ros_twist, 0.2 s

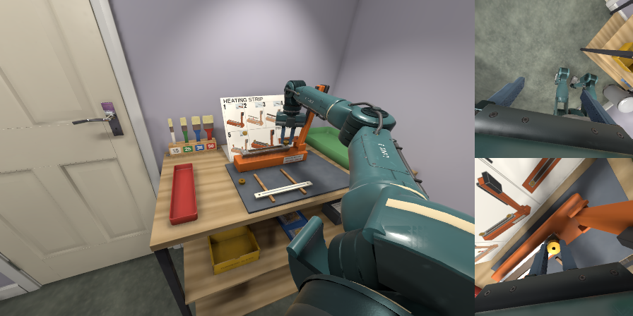R 425 -646 108, 0 0 -100, -81 -58 0, 23. L 309 279 220, 0 0 -100, 0 -100 0, 110. Base. Head -42 29. Camera 96 -61 383, 65 -58 -49, -67 -74 0

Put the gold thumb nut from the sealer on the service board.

right_twist: {linear: {x: 0.000, y: 0.000, z: 0.000}, angular: {x: 0.00, y: 0.00, z: 0.02}}
right_gripper: {position: 0.000}
left_twist: {linear: {x: 0.000, y: 0.000, z: 0.000}, angular: {x: 0.00, y: 0.00, z: 0.00}}
left_gripper: {position: 0.110}
cmd_vel: {linear: {x: 0.000, y: 0.000}, angular: {z: 0.00}}
head: {pan: 0.00, tilt: 0.00}
